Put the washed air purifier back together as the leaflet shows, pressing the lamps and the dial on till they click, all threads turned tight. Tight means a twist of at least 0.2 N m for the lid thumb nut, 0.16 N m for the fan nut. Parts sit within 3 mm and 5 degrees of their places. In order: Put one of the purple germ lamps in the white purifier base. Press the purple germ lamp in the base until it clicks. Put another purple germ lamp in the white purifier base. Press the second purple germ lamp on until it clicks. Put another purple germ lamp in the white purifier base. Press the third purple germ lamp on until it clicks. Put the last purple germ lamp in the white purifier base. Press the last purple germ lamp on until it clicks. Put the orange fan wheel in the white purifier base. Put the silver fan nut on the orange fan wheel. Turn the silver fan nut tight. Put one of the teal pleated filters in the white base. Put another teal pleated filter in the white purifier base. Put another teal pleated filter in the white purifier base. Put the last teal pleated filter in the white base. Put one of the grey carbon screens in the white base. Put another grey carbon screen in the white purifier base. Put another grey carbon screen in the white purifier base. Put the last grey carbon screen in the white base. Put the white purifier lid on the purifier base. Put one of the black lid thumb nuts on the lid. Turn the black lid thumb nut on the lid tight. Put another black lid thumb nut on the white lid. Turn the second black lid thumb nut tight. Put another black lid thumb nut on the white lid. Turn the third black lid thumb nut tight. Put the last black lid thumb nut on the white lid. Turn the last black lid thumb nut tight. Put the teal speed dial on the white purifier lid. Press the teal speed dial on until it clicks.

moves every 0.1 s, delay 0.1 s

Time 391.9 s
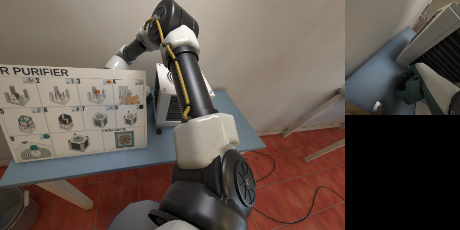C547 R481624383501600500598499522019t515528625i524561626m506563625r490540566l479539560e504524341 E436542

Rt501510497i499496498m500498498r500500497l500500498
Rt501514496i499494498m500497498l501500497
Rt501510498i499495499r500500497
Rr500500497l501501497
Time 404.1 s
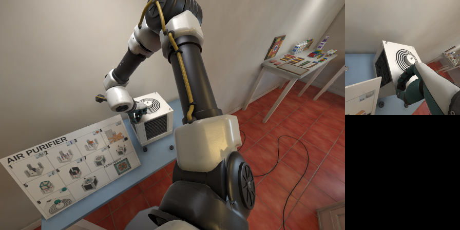C543 R457619370500600500532500595017t514530624i524559625m506563625r490543556l478542551e499509338 E436542

R501498498500543500500
R501498498500540500500t504512497i499493497m500493497
R500498498500525500500
R500498498499509500500
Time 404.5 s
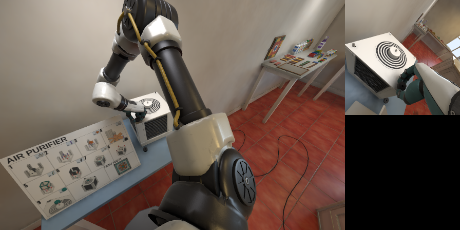C543 R457619370501600501580499560016t515530624i524560625m506564625r490543556l478542551e486512335 E436542

hold
hold
R501499498500492501500t502509498i498494498m500495498
R502499497500484501500t500503499i499498499m500498499
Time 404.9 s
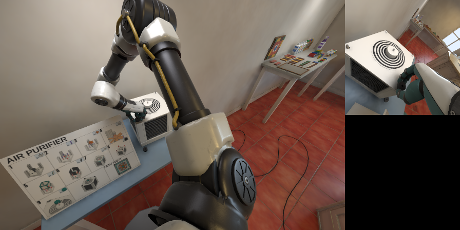C543 R457619370501600500582500558017t515530624i524560625m506564625r490543556l478542551e485513336 E436542

R501499496500480500500t500499500i500501500m500501500
R500499496500480500500t499497500i501502500m500504500
R499498495500480500500t498495500i500504500m500505500
R499498494500480500500t498483500i501518499m500518500r500498503l501498504
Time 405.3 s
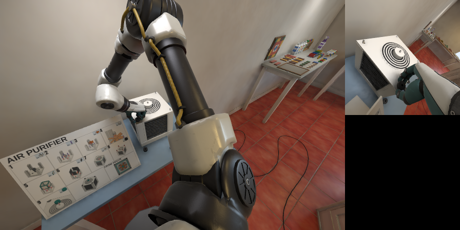C543 R457619369500600500563500577022t516528624i525564626m507566625r490543556l478542551e489510336 E436542

R499498494500480500500t499477500i499530498m500523500r500499503l500499503
R500498495500481500500i498525498m500517500r500498506l501498506
R500498495500481500500i498510500r500499504l500499503
R501498495501482500500i500498501l500500503
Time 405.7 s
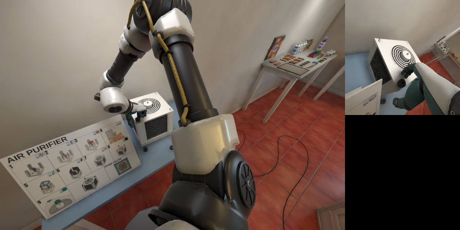C543 R457619367500600500538500592069t515506624i524593624m507588625r490541561l478540556e493508336 E436542

R501497495501482501500i500496501r500500502l500500502
R502497495500481501500r500500502
R503498495500481500500r500500502
R503498495500483500500r500500502l501500501
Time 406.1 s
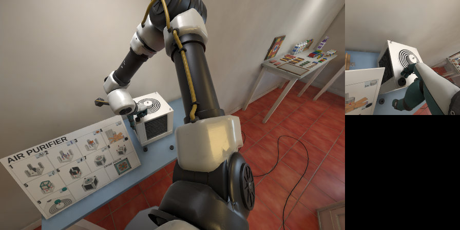C543 R457619366500600500511500599070t515504624i524590625m507589625r490541564l478539558e502508338 E436542

R502498492500490500500
R503498490
R508498492r500499501l500500501
R513499495501500500500
